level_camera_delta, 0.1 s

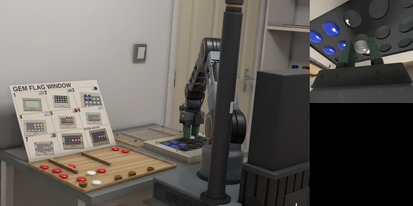R 188 498 1983, 1 100 0, 84 0 54, 31. Base. Camera 561, 1 18 98, 100 -7 0

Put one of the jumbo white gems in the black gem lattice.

R500507500500500500495 B500500500
